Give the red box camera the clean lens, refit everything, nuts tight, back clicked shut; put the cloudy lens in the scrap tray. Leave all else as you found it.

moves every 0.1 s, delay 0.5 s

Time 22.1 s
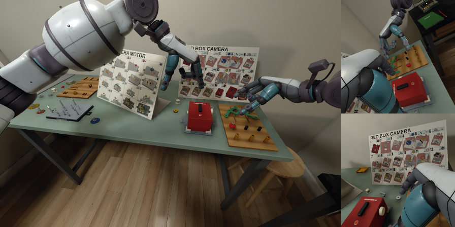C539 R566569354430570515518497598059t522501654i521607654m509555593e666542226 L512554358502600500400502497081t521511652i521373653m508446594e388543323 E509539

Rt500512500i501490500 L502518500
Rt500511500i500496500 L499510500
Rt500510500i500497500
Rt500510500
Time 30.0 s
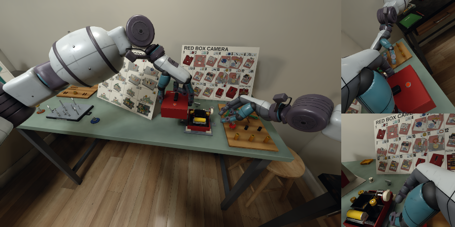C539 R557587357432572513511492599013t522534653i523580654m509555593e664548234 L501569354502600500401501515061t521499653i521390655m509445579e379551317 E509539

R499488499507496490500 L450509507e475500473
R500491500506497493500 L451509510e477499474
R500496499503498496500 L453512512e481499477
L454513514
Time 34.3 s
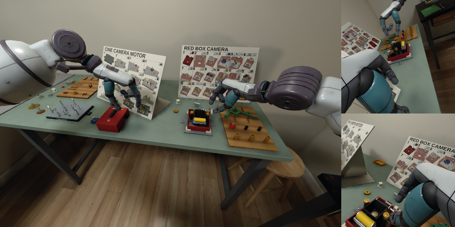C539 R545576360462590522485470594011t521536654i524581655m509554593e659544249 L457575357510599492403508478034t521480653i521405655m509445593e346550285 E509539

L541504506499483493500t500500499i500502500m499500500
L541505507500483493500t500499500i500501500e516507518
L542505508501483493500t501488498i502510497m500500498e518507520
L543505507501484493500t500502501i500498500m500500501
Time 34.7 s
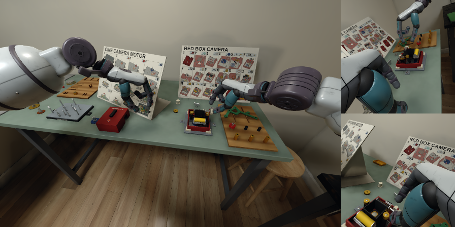C539 R545577360462590522485470594011t521536654i524581655m509554593e659543249 L472575356521597491412514454017t521469653i523417655m509445593e348551287 E509539

L542505507501484493500t499500501
L539505507501484494500i498492502
L534504506502486495500
L525503505502490496500
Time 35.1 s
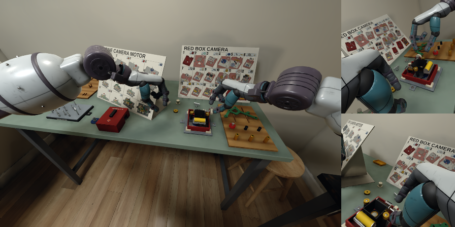C539 R545576360462590522485470594011t521536654i524581655m509554593e659543249 L490576358531595495428520433012t522466652i523421655m508445592e354554295 E509539

L517503503502493497500
L508502502
L503501500
hold
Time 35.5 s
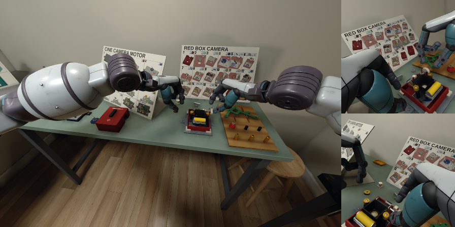C539 R545576360462590522485471594011t521536654i524581655m509554593e659543249 L508577362540592504448526418011t521465653i524420654m508445593e365560305 E509539

hold
hold
hold
L501501500
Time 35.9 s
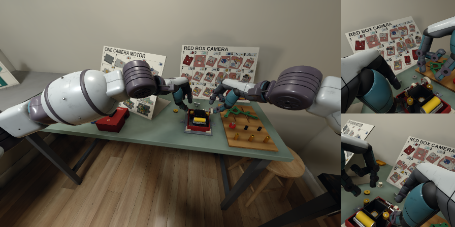C539 R545576360462590522485470594011t521536654i524581655m509554593e659543249 L517578363543590510458529414012t521465654i523419655m508445593e372565309 E509539

hold
L501501500
hold
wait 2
R500505500 L503496501
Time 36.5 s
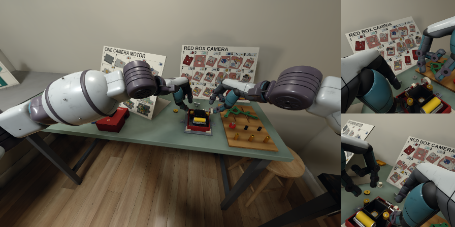C539 R545576360462590522485470594011t521536654i524581655m509554593e659543249 L517578363543590510459530414012t521465654i523419655m508445593e373566310 E509539

R500511500 L506493503
R500513500500501500500 L511495504e509497508
R500511500 L514499505e512498509
R500507500 L513502504
L509504503
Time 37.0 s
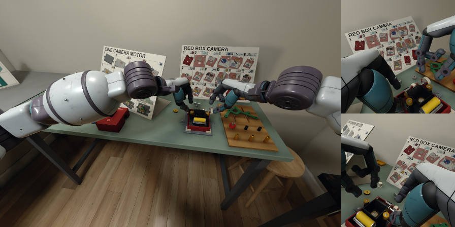C539 R545576360462590522485470594011t521536654i524581655m509554593e659543249 L517578363543590510459530414012t521465654i523419655m508445593e373566310 E509539

L504507501
L501510500
L500512500
L500512500
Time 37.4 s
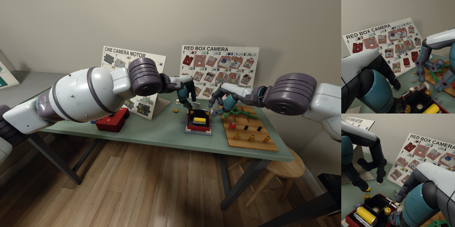C539 R545581360462590522486470595011t521536654i524581655m509554593e658545249 L521577365543590510458529414012t521465654i523419655m508445593e377565313 E509539

L500511501t500501500
hold
Lt499504501
Lt498505501
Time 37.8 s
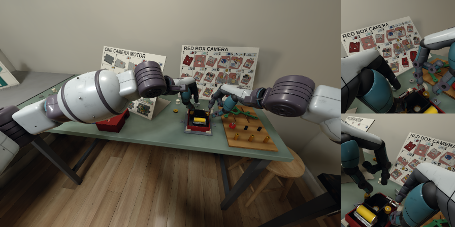C539 R545582360462590522486470595011t521536654i524581655m509554593e658545249 L524580366543590510458530414012t521465654i523419655m508445593e379567314 E509539

R501501501 Lt498505501
Lt498506501
R501501502 Lt497506501
R501502503 Lt497507502
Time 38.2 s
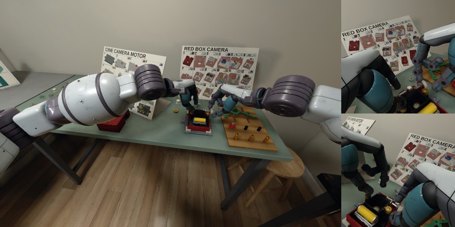C539 R545581360462590523486470594011t521536654i524581655m509554593e659546249 L524581366543590510458530414008t523461652i523419655m508445593e379568314 E509539

hold
Lt497508502
hold
Lt496509501
R493502499
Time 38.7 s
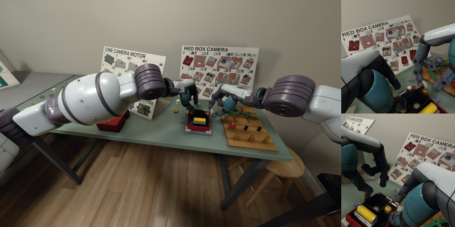C539 R545581360462590523486470594011t521536654i524581655m509554593e659546249 L524581366543590510458529414009t523462652i523419655m508445593e379568314 E509539

R480502495
R478503498 Lt496509502
R487503508 Lt496510502
R499502511
R506501507e501495499 Lt496511502
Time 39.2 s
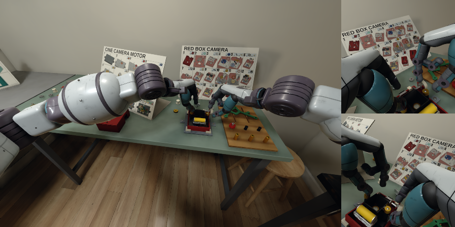C539 R545582360462590523486470594011t521536654i524581655m509554593e659546249 L524581366543590510458529414009t522462653i523419655m508445593e379568314 E509539

R510501505t500503499
R511501506t498504499
R509502509t497506498 Lt496512502
R506502512t497507498
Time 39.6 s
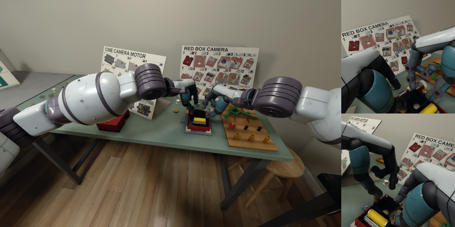C539 R538582360462590522486471595014t521534654i524581655m509554593e656548255 L524581366543590510458530414010t522462653i523419655m508445593e379568314 E509539

R502501513t497510498 Lt496513502
R497501513t499511498
R499500510t502510498 Lt496513502
R507498505t504506499 Lt496513502
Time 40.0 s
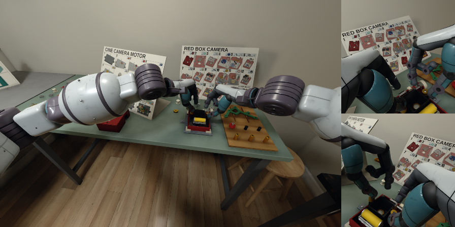C539 R541582362462590522486471595017t523530654i524581655m509554593e657546254 L524581366543590510458530414009t522462653i523419655m508445593e379568314 E509539

R511498495t504501500
R508500482t502500501 Lt495514502
R497502479t501496501
R481503484t500496501e498501504
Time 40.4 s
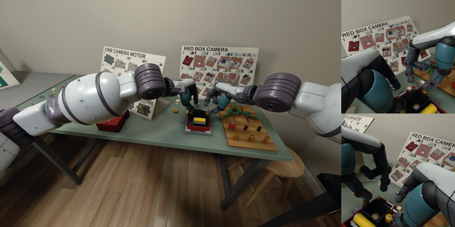C539 R542582366462590522486471595010t517537652i524581655m509554593e656546255 L524581366543590510458530414010t522463653i523419655m508445593e379568314 E509539

R477503496
R487503509 Lt496515502
R499503512t500499500
R507502506
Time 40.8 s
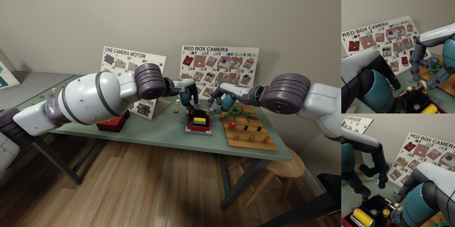C539 R545582361462590523486470594007t521540652i524581655m509554593e658546251 L524581366543590510458530414010t522463653i523419655m508445593e379568314 E509539

R510502504
R510502506
R509502509t497504499 Lt495516502
R506502512t497506499
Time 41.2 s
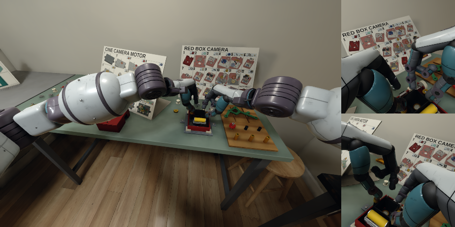C539 R538582360462590523486470595013t521534653i524581655m509554593e656547255 L524580366543590510458530414010t522463653i523419655m508445593e379568314 E509539

R502502513t497509499
R497502513t500510499
R498500509t502509499 Lt496516501
R506498505t504506499
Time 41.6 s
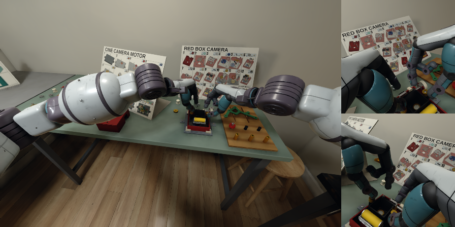C539 R541582362462590522486471595017t523531654i524581655m509554593e657547254 L524580366543590510458530414010t522463653i523419655m508445593e379568314 E509539

R511498496e506494489 Lt495516501
R509500483t502500500
R497501478t501496501
R481502483t500495501 Lt494516502
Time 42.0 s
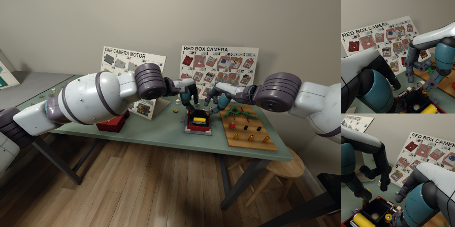C539 R542582366462590522486471595010t517537653i524581655m509554593e656547255 L524580366543590510458530414011t521464653i523419655m508445593e379568314 E509539

R477503496
R486503509
R499503512
R507501506
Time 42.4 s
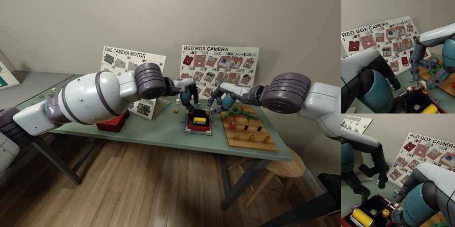C539 R545581361462590523486470594007t521541652i524581655m509554593e658545251 L524580366543590510458530414011t522464653i523419655m508445593e379568314 E509539

R510502504t500503499
R510502506t498504499e502497495
R509502509t497505499e501495498 Lt495516503
R506502512t497507499
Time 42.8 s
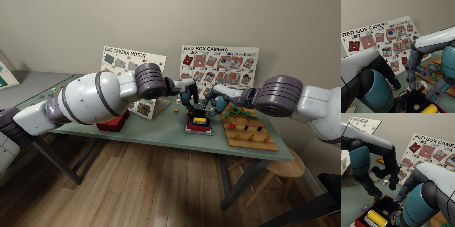C539 R538582360462590523486470595014t521534654i524581655m509554593e656547255 L524580366543590510458530414011t522464653i523419655m508445593e379568314 E509539

R502502513t498509498
R497501513t500510498 Lt496516502
R499500509t503509498
R507498505 Lt496516501
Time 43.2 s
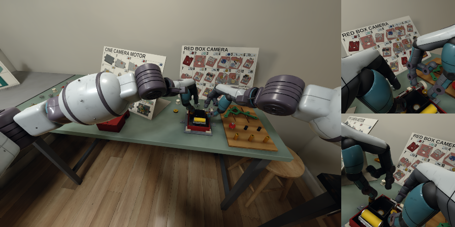C539 R541582362462590522486471595017t523530654i524581655m509554593e656547254 L524581366543590510458530414011t521464653i523419655m508445593e379568314 E509539

R511497496t504503500
R508499483t502499501
R496502478t501496501
R481503483t500495501
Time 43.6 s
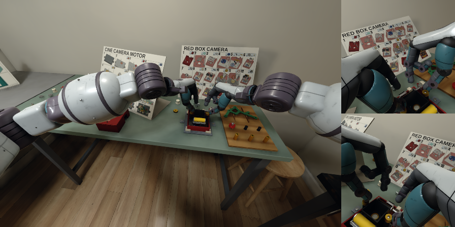C539 R542582366462590522486471595010t517537652i524581655m509554593e656546255 L524580366543590510458530414011t521464654i523419655m508445593e379568314 E509539

R478503496e493502514
R487503509e493499515
R498502512
R506502506
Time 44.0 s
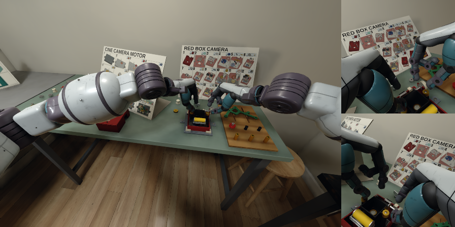C539 R545581362462590523486470594007t522540652i523581655m509554593e658546251 L524580366543590510458530414011t522464653i523419655m508445593e379568314 E509539

R510502504
R511503506
R509502509t496504499
R506502512t496507499 Lt495516501
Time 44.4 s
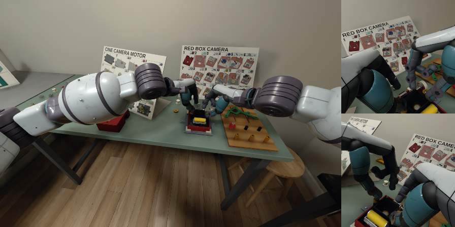C539 R538582360462590523486470594013t522534653i524581655m509554593e656546255 L524580366543590510458530414011t522464653i523419655m508445593e379568314 E509539

R502502513t497509499
R497502513t499510499
R498500509t502508499
R507497505t503505499
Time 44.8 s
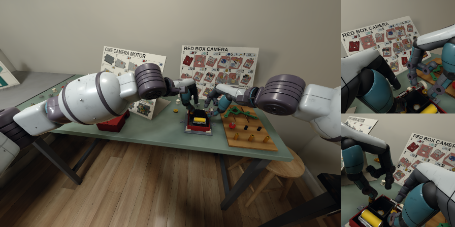C539 R541582362462590522486471595017t524530654i524581655m509554593e657546254 L524580366543590510458530414011t522464653i523419655m508445593e379568314 E509539

R511497495t504502499 Lt495515502
R508500482t502499500e508495483
R504502481t501496501 Lt495514502
R501501490t500496501
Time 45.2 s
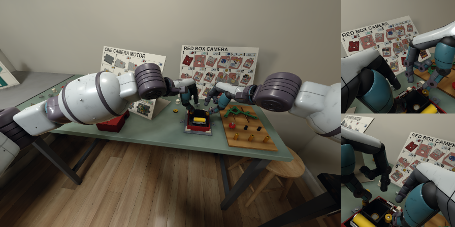C539 R541582366462590522486471595010t517537653i524581655m509554593e656546255 L524580366543590510458530414012t521464652i523419655m508445593e379568314 E509539

Lt495514503
Rt500498500
hold
hold
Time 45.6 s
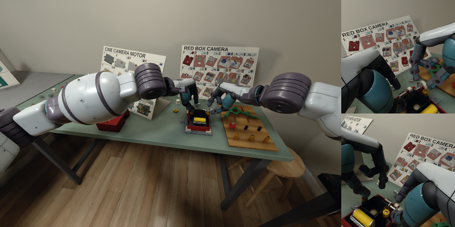C539 R545581361462590523486470594008t521540652i524581655m509554593e658545251 L524580366543590510458530414011t522464652i523419655m508445593e379568314 E509539

R487502498
R476503495
R481503502
R493502511
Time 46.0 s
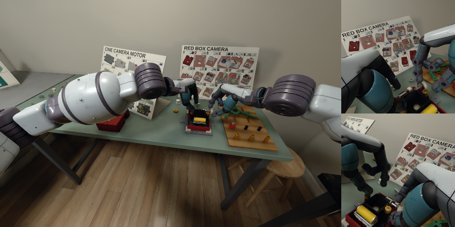C539 R545581360462590523486470594011t521536653i524581655m509554593e659545249 L524580366543590510458530414011t522464653i523419655m508445593e379568314 E509539

R503502510
R509502505t500502500 Lt495515501
R511502505
R510502508t497505499
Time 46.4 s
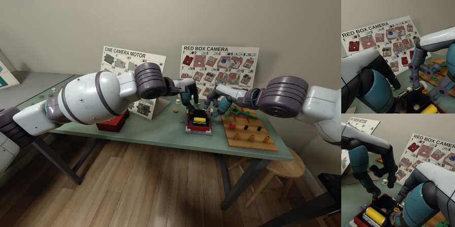C539 R539581359462590523486470594012t521536653i524581655m509554593e657546252 L524580366543590510458530414011t521463653i523419655m508445593e379568314 E509539

R507502511t497507499
R504502512t498509498
R499502512t500510498e497496507
R496501510e496497508
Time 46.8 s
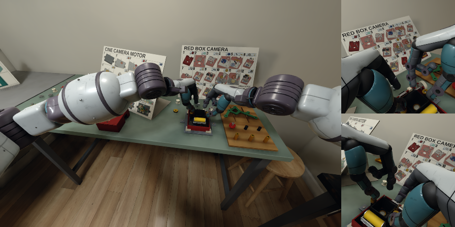C539 R540581361462590522486471595016t524532654i524581655m509554593e656546254 L524580366543590510458530414010t521463653i523419655m508445593e379568314 E509539

R502498507t503506499
R510498501t504503500
R511499489t502502500
R504501479t501497501
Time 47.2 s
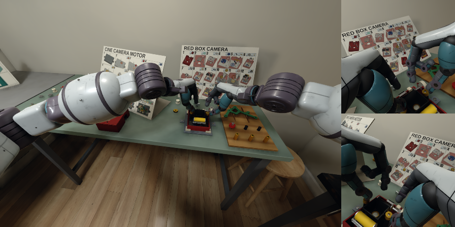C539 R542582365462590522486471595013t519534653i523581655m509554593e656546254 L524580366543590510458530414011t521464653i523419655m508445593e379568314 E509539

R489502481t500495501
R477503489 Lt495514502
R480504502
R492503511e494497513
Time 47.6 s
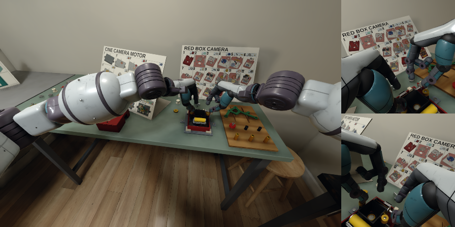C539 R544581366462590522486470595007t521541652i523581655m509554593e656545254 L524580366543590510458530414011t522464653i523419655m508445593e379568314 E509539

R504501510e499495503
R509501505
R510502505t498504499
R510502508t497505499
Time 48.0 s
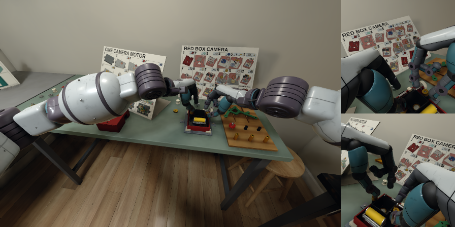C539 R539582359462590523486470594011t522537653i524581655m509554593e657547252 L524580366543590510458530414011t521464653i523419655m508445593e379568314 E509539

R508502511t497507499
R504501513t497509498
R499501513t499510498
R496501511 Lt496514502
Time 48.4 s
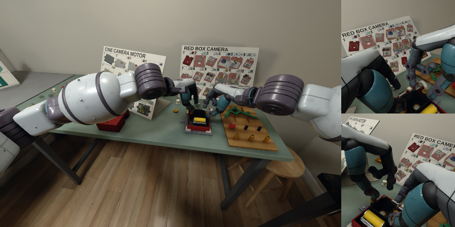C539 R540582361462590522486471595015t524532654i524581655m509554593e656546254 L524580366543590510458530414011t521464653i523419655m508445593e379568314 E509539

R502499507t503506499
R510497501t504502500
R511498489t503502500
R504501478t501497501
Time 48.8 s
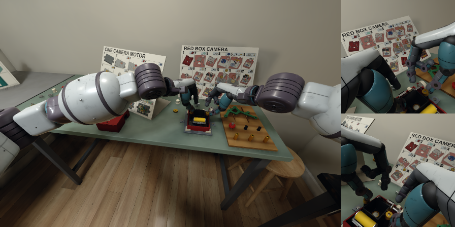C539 R542582365462590522486471595014t518534653i524581655m509554593e656546254 L524580366543590510458530414011t521464653i523419655m508445593e379568314 E509539

R489503480t500496501e502500495
R477503490t500496501e495500511
R481503503
R493503511
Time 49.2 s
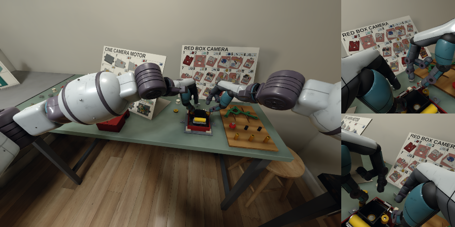C539 R544581366462590523486470594007t521540652i523581655m509554593e656545254 L524580366543590510458530414011t522464653i523419655m508445593e379568314 E509539

R504502510
R509502505
R510502505t498504499 Lt495514502
R510502508t496505499
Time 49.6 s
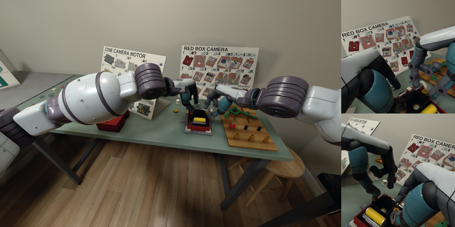C539 R539581359462590523486470594011t521537653i524581655m509554593e657545252 L524580366543590510458530414011t521463653i523419655m508445593e379568314 E509539

R508502511t496506498
R504502513t496508498
R499502513t499509498
R497501511t502508499
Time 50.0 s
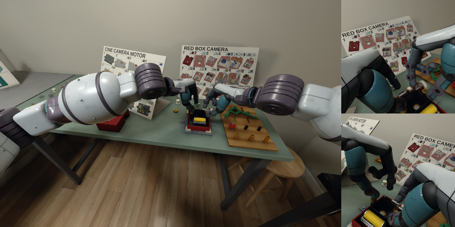C539 R540581361462590522486471595015t524532654i523581655m509554593e656546254 L524580366543590510458530414011t521463653i523419655m508445593e379568314 E509539

R503499507t503506499
R510497501t504502500
R511498489t502500500
R504501479t501497501e508497483
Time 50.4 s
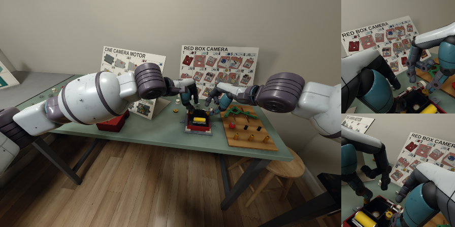C539 R542582365462590522486471595013t518534653i523581655m509554593e656546254 L524580366543590510458530414011t521464653i523419655m508445593e379568314 E509539

R489503481t500496501e502500495
R476503489e494504511
R481504502e493503515
R493504511e494500512
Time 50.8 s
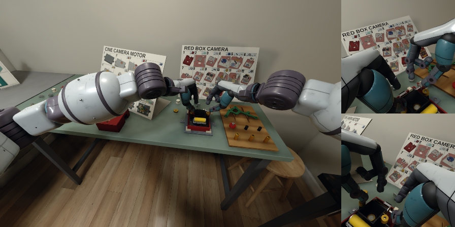C539 R544580365462590523486470594007t521540652i523581655m509554593e656545254 L524580366543590510458530414011t522464653i523419655m508445593e379568314 E509539

R504502510
R509501505
R510502505 Lt495515501
R509501508t498505499
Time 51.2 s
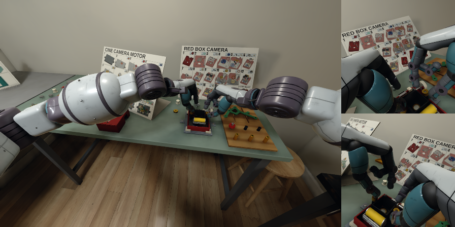C539 R539582359462590523486470594011t521537653i524581655m509554593e657546252 L524581366543590510458530414011t521463653i523419655m508445593e379568314 E509539

R507501511t497506499
R504501513t498508498 L500510501
R499501513t500509498
R496500511t502509498 Lt496514502
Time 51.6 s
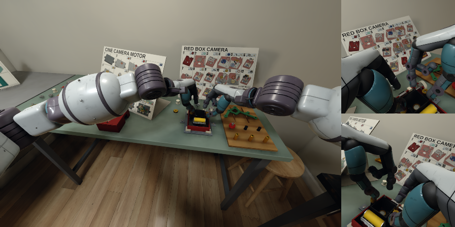C539 R540582361462590522486471595015t523532654i523581655m509554593e656546254 L524581366543590510458530414010t521463653i523419655m508445593e379568314 E509539

R502499507t503507499
R510497501t504504500
R511498489
R506501479t501498501 Lt495514503
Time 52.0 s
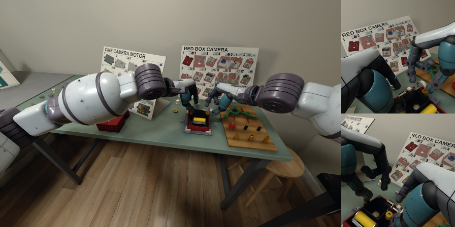C539 R542582365462590522486471595014t518533653i523581655m509554593e656546254 L524581366543590510458530414011t521464652i523419655m508445593e379568314 E509539

R503502485t500495501
R500501495
hold
R500502502
